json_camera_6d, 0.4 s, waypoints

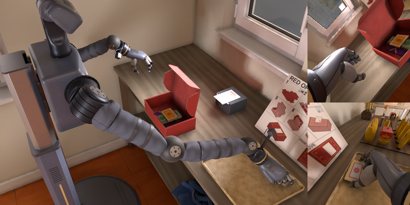R 527 299 1230, 52 46 72, 50 52 -70, 53, tips 15 -2 124, 15 88 125, 6 43 71, -10 40 63, -21 39 57. L -57 -168 1602, 22 75 63, -97 22 7, 44, tips 15 -17 125, 21 -76 126, 4 -76 125, -12 -77 122, -28 -79 109. Base. Camera 1808, -5 -78 -63
{"right": {"position": [0.527, 0.299, 1.230], "rotation": [0.696, -0.717, -0.039, 0.496, 0.519, -0.696], "gripper": 0.053, "thumb": [0.015, -0.002, 0.124], "index": [0.015, 0.088, 0.125], "middle": [0.006, 0.043, 0.071], "ring": [-0.010, 0.040, 0.063], "little": [-0.021, 0.039, 0.057]}, "left": {"position": [-0.057, -0.168, 1.602], "rotation": [0.087, 0.624, -0.777, -0.972, 0.223, 0.071], "gripper": 0.044, "thumb": [0.015, -0.017, 0.125], "index": [0.021, -0.076, 0.126], "middle": [0.004, -0.076, 0.125], "ring": [-0.012, -0.077, 0.122], "little": [-0.028, -0.079, 0.109]}, "base": [0.000, 0.000, 0.000]}

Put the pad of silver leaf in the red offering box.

{"right": {"position": [0.494, 0.240, 1.202], "rotation": [0.688, -0.725, -0.030, 0.510, 0.513, -0.691], "gripper": 0.038, "thumb": [0.016, 0.010, 0.125], "index": [0.016, 0.076, 0.125], "middle": [0.006, 0.043, 0.067], "ring": [-0.010, 0.040, 0.059], "little": [-0.021, 0.040, 0.054]}, "left": {"position": [-0.057, -0.168, 1.602], "rotation": [0.087, 0.624, -0.776, -0.972, 0.223, 0.071], "gripper": 0.044, "thumb": [0.015, -0.017, 0.125], "index": [0.021, -0.077, 0.126], "middle": [0.004, -0.076, 0.125], "ring": [-0.012, -0.077, 0.122], "little": [-0.028, -0.079, 0.109]}, "base": [0.000, 0.000, 0.000]}
